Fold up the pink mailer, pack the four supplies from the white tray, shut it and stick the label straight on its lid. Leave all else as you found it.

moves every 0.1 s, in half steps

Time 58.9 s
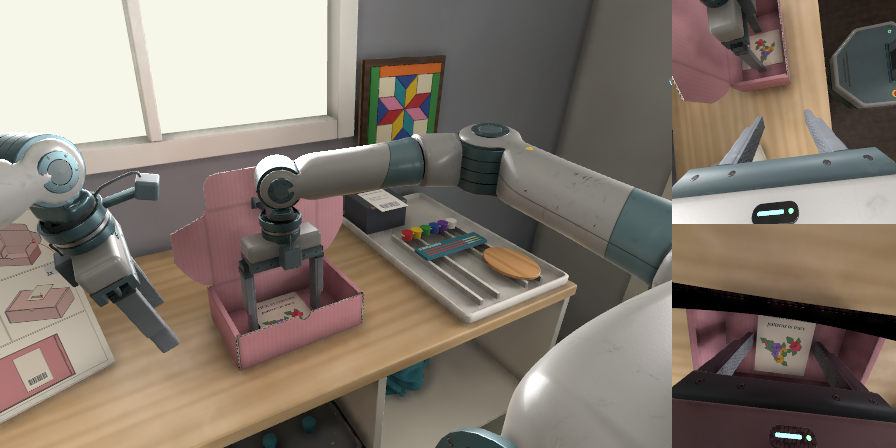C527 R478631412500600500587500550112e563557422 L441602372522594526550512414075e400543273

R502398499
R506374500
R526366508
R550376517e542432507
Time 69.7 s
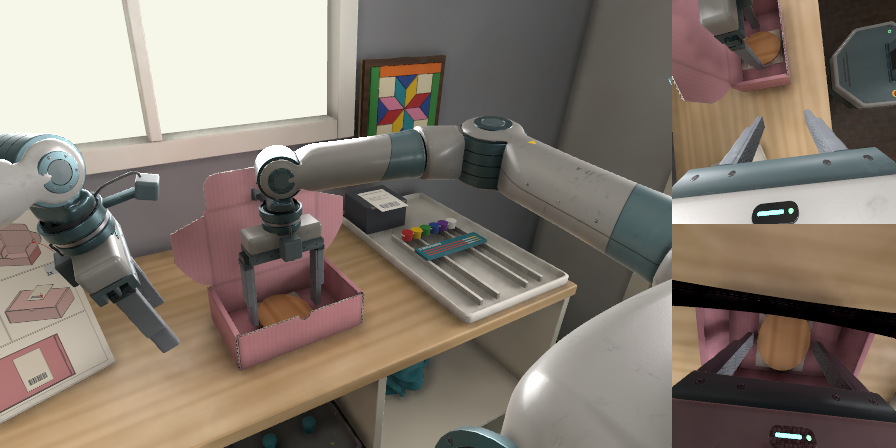C527 R479626413500600500587500550112e563554422 L441602372522594526550512414075e400543273

R506374500500498500500
R526368508500490500500e525428498
R555380519500478500500
R584414530500466500500
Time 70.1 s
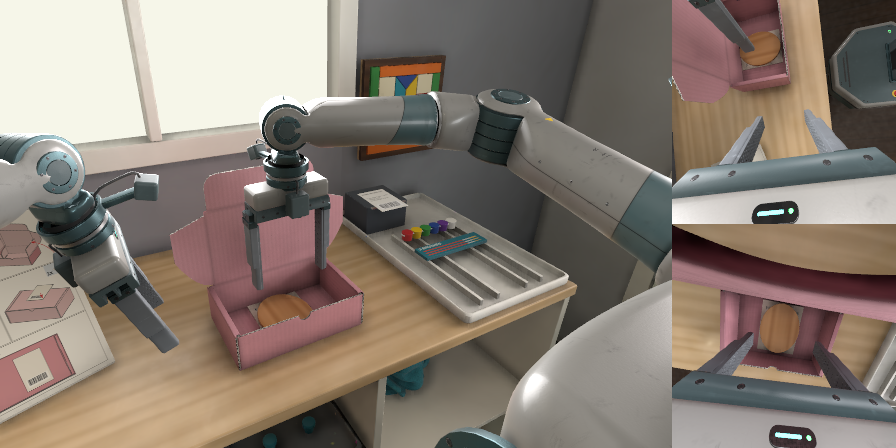C527 R483607414500600500583500555112e566544422 L441602372522594526550512414075e400543273

R606450538500456500500
R619478544500450500500
R624492547500446500500e618506536
R626498546499446498500
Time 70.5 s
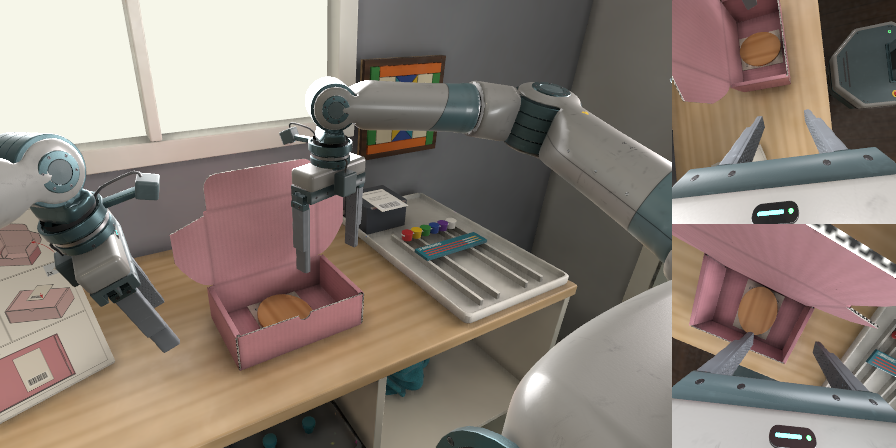C527 R500603421499600500566500575112e583542428 L441602372522594526550512414075e400543273

R626498546499446498500
R626498546499448498500
R626498548499448498500
R626498548499448498500
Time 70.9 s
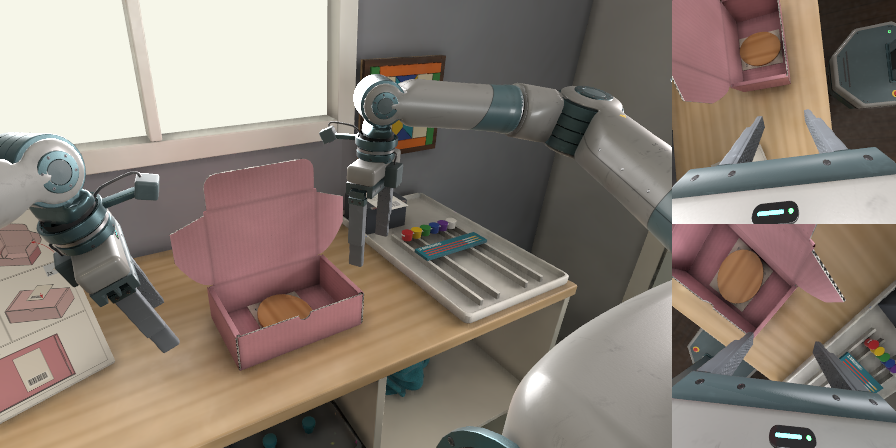C527 R519603429499600500542500591112e602544432 L441602372522594526550512414075e400543273

R624498549499446498495e618516504
R620500554499446498500e608512499
R614500563500446500490
R605498574500446500500
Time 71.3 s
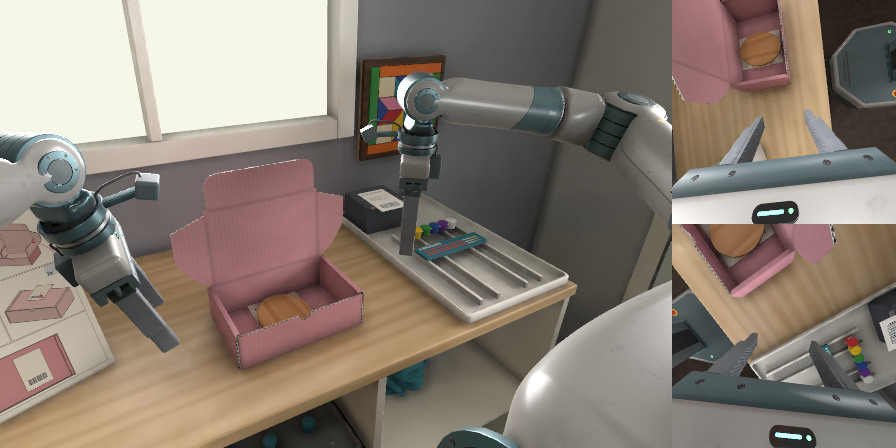C527 R537603438499600500514500599097e620546432 L441602372522594526550512414075e400543273

R600498582500446500490
R594498590501446497500
R592500596501448497489
R590500596502448499500
